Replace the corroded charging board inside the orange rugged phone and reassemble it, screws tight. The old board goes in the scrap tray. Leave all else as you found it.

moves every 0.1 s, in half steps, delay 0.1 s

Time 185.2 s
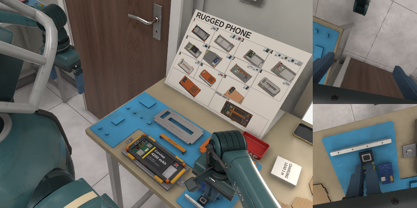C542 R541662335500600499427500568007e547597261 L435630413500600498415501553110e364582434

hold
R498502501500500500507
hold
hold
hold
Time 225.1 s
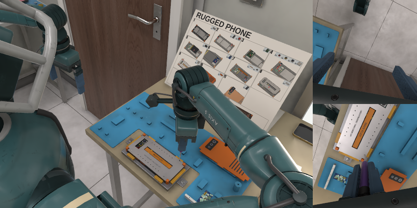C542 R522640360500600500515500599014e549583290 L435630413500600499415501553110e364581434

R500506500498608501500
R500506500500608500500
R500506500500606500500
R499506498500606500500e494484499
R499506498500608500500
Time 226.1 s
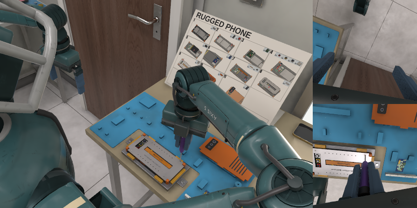C542 R522640360500600500591500459014e546575290 L435630413500600499415501553110e364581434

R498506501501606502500
R498506501501608502500
R498506501501606502500e490480500
R498506501501606502500
R498506501501608502500
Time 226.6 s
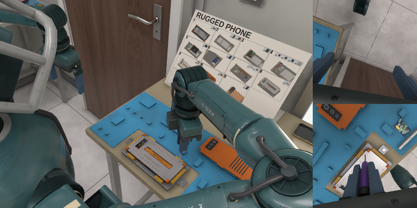C542 R522640360501600499509499400014e543570290 L435630413500600499415501553110e364581434

R500506500501608502500
R500504500501596502500
R500494500501548502500e490484500
R498486501500492500500
R498486501500438500500
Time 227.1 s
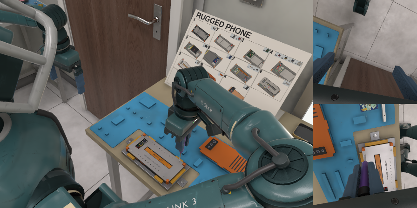C542 R522639360500600500435500424014e540565290 L435630413500600498415501553110e364581434

R500494500500404500500
R502498499500390500500
R500500500500386500500
R500500500500386500500e508518501
R501500502500386500500
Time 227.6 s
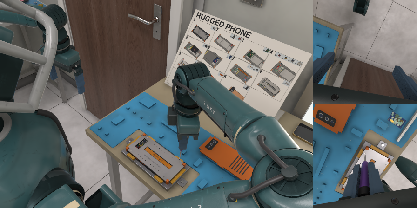C542 R522637360500600500510500401014e543570289 L435630413500600499415501553110e364581434

R500500500500388500500
R500500500500386500500
R500500500500384500500e508518501
R500500500500388500500
R500500500500386500500
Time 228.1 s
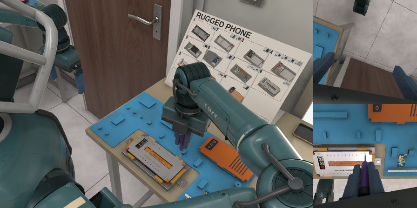C542 R522637360500600499586500450014e546575290 L435630413500600498415501553110e364581434

R500502500500386500500e506514501
R500500500500386500500
R500500500500386500500
R500500500500384500500
R500500500500384500500e504512502
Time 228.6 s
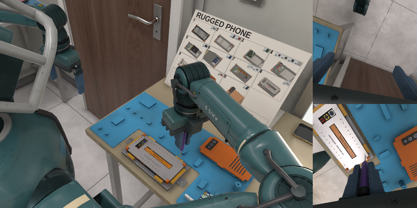C542 R522637360500600500587500548014e548580290 L435630413500600498415501553110e364581434

R500500500500386500500
R500500500500384500500
R500502500500386500500e504514502
R500502500500386500500
R500502500500384500500
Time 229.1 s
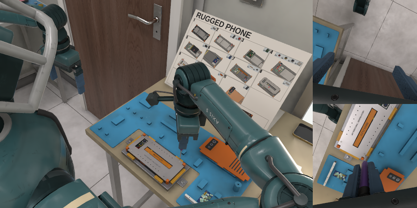C542 R522638360500600500492500600014e549584290 L435630413500600498415501553110e364581434

R500502500500392500500
R500500500499434498500e501502502
R500500500499476498500
hold
hold
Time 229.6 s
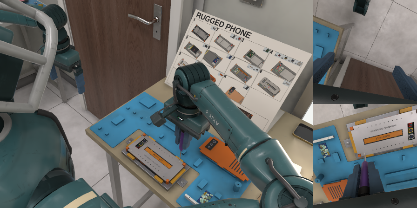C542 R522638360500600500428500569014e550586291 L435630413500600499415501553110e364581434

R500506500500490500500
R500512497500480500500
R500514497501484502500
R499510498501502502500
R500506500500544500500
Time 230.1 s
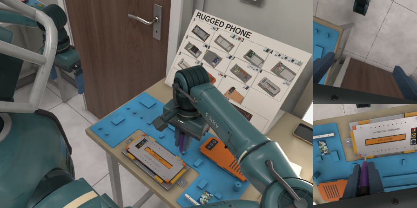C542 R522640360500600500421500562014e550588290 L435630413500600498415501553110e364581434

R500506500498586501500
R500506500498606501500e497488500
R500506500500612500500
R500506500500612500500
R500506500500612500500e496486498
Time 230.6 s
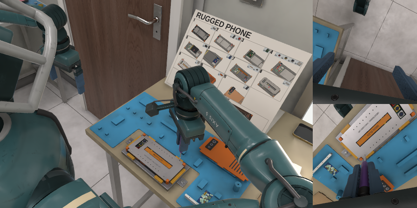C542 R522640360500600500480500598014e549585290 L435630413500600499415501553110e364581434

R500506500500612500500
R500506500500610500500
R500506500500612500500e496486501
R500506500500614500500
R500506500500612500500
